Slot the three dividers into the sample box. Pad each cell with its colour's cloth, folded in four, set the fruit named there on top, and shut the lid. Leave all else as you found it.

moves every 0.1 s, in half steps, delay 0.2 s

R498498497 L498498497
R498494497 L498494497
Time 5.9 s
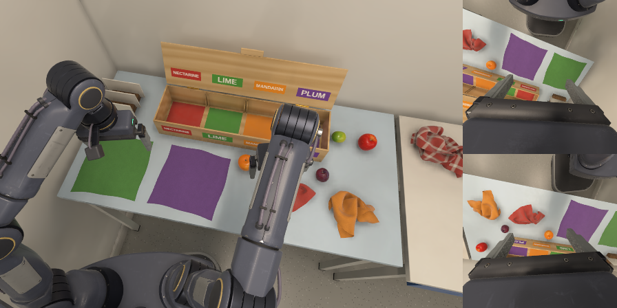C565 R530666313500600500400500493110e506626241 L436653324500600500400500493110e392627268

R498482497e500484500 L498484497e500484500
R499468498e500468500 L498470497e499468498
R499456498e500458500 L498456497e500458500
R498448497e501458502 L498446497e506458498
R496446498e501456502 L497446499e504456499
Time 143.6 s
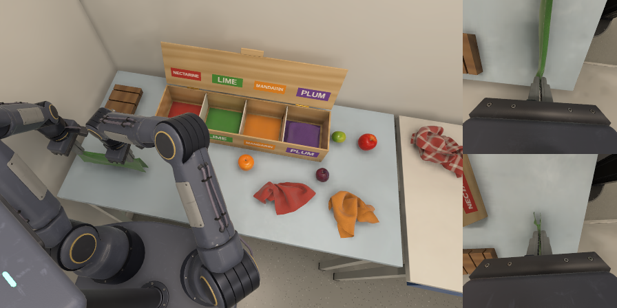C565 R415722348500600500485500401004e477626316 L370722355500600500485500401002e385602307

R532494486 L532494486
R538494484 L538494484500502500500
R541494482500502500500 L540494485
R544496482 L544494482
R545496481 L545496481
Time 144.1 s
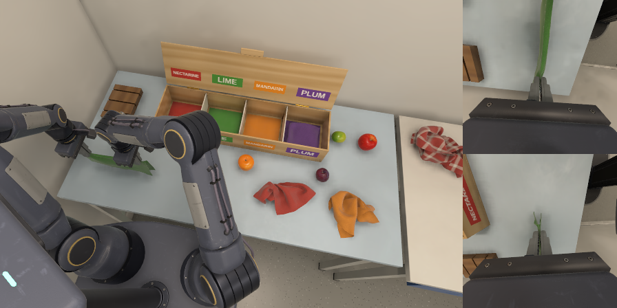C565 R424721344500600500484500401004e484621314 L378721352500600500484500401002e387600303

R547496480 L545496481
R547496480 L548496482500502500500
R548498482 L548496485
R548498482499502498500 L546498483
R546498483 L546498483
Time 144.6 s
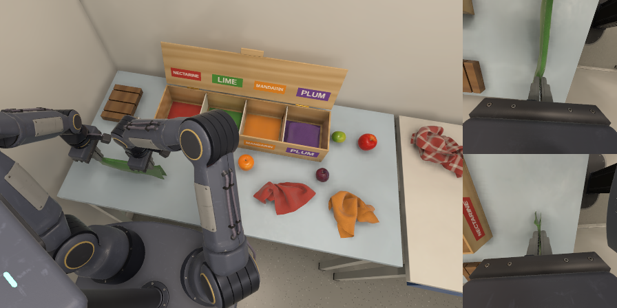C565 R436720340500600500484500401004e493616311 L390720348500600500483500401002e391598300

R544498482 L545498484
R542498484 L542498486
R539498486 L539498486500502500500
R539500486 L539500486
R542500486 L539500486
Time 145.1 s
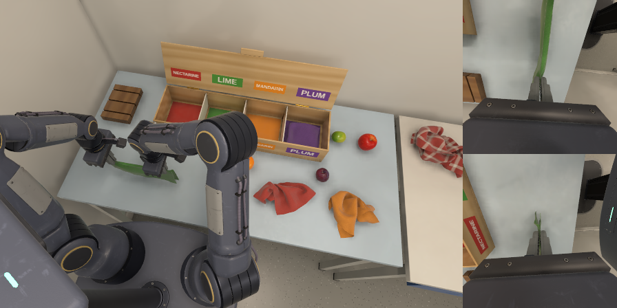C565 R447720336500600500483500401004e501612307 L402720344499600500482500402002e395597299

R540500488500502500500 L540502488
R539502486 L540502488
R539504486 L539502486
R539502486 L537502487
R539502486 L538502489
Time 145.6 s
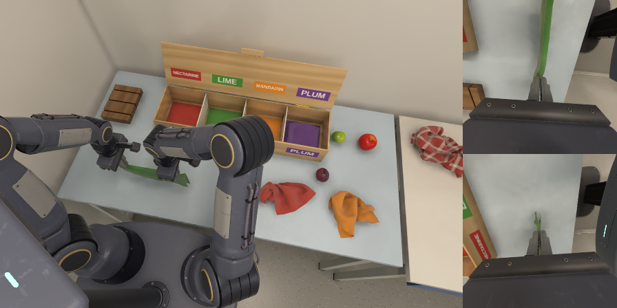C565 R457721333500600500482500402004e507609304 L412721341499600500482500402002e400597299

R539504486 L538504489500502500500
R537504487502502499500 L535504488
R532504490 L531504489
R528504491 L528504491
R525504490 L526504492
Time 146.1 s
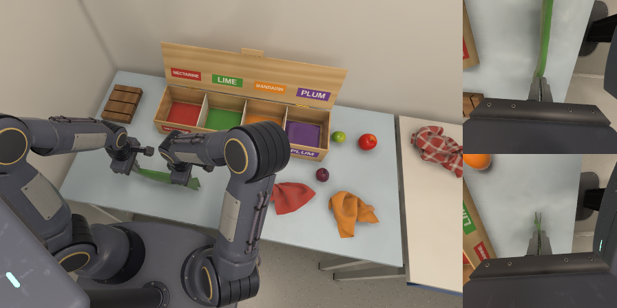C565 R467722330500600500481500402004e513607300 L422722338499600500481500402002e406597299

R523502492 L523502492
R522502493 L519502492
R517502493 L515502494
R514502495 L514502495
hold
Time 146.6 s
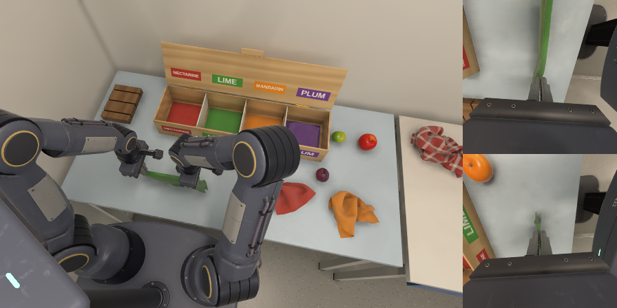C565 R473723328500600500481500402004e516607298 L427723337499600500481500402002e410598300

R503500498
hold
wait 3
L497500499
hold
hold
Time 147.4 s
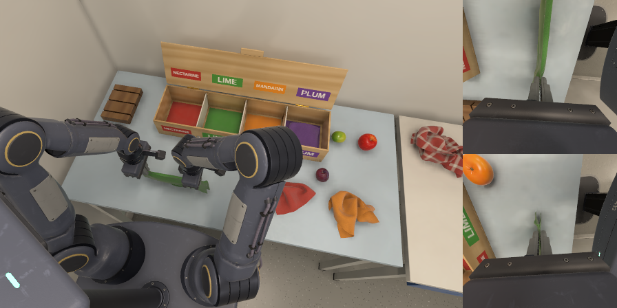C565 R474723328500600500481500402004e517607297 L428723337500600500481500402002e411598300

hold
hold
hold
hold
hold
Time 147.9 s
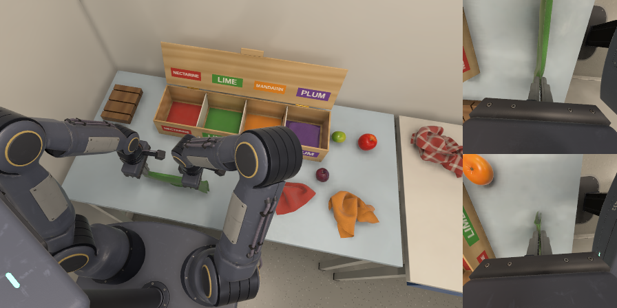C565 R474723328500600500481500402004e517607297 L428723337500600500481500402002e411598300

hold
R501502502 L499502503
R502506506 L501506509500502500500
R502512513 L503510515
R502514518498502501500 L505512518499500498500
R503516519 L503514519
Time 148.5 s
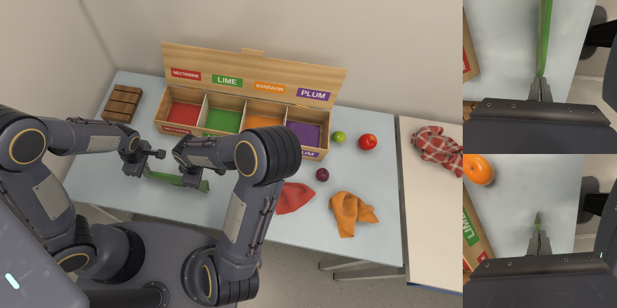C565 R474724330500600500481500402004e517608299 L429725339500600500480500402002e412599302

R505516521 L503514519
R503516519e505516521 L503516519
R505516518 L505516518
R503518519 L505516518
R503518519 L503516519
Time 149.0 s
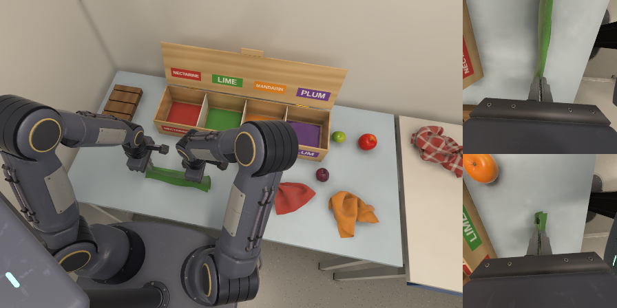C565 R475729336500600499480499402004e517612305 L430729345500600499481499402002e415602309

R503518519 L503518519
R505516518 L503518519
R505516518 L503518519
R505516518 L502518518
R503518519 L504518517
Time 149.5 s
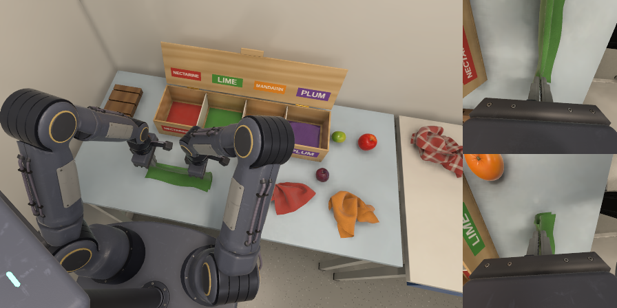C565 R476734341500600499480499402004e516616310 L431734350500600499481499402002e418607315

R503518519 L505516518
R504518517 L503516519
R505518518 L503518519
R503518519 L503518519
R503516519 L503518519
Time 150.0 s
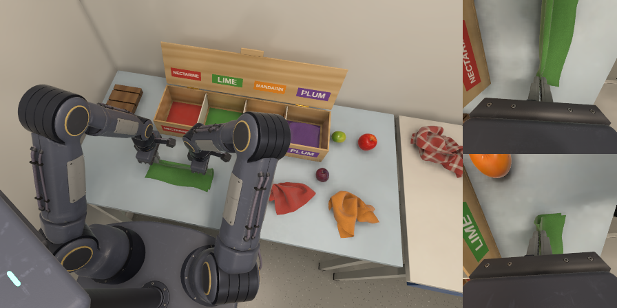C565 R477739347500600499480499402004e516621314 L432739356500600499481499402002e420611321

R503518519 L502518518
R505518518 L504516517
R505518518 L505516518
R504516517 L503518519
R502518518 L502518518
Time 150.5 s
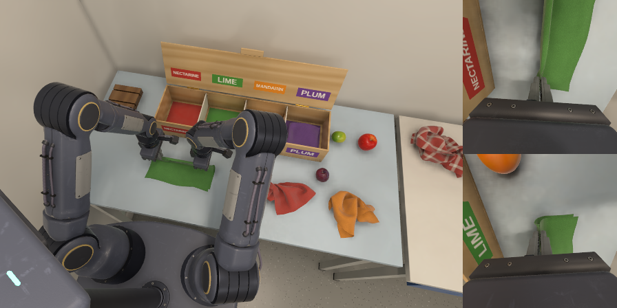C565 R478744352500600499480499402004e516626319 L433744361500600499481499402002e422616326

R502518518 L504516517
R503514515 L503514512
R503508508 L501510509
L501504504
R500500500
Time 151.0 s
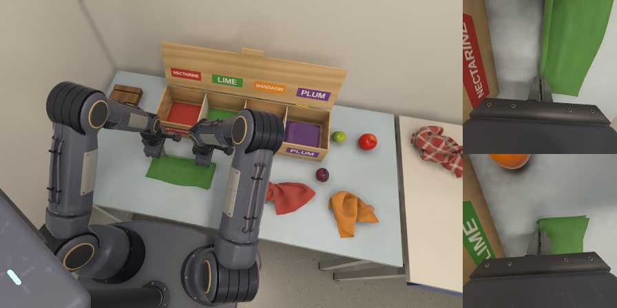C565 R479749357500600499480499402004e515630322 L434749365500600499481499402002e423620331

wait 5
R498500497
hold
hold
hold
R502498503503498501527 L499498503503500501528
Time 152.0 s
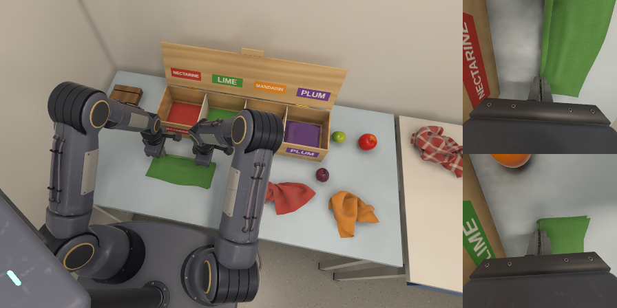C565 R479749357500600499480499402004e515630322 L434749366500600499481500402002e423621331

R503496508 L500498507
R503494508 L502496506
R502494506 L502494506
R501492504 L502492503
R501490504 L501490502
R501492502
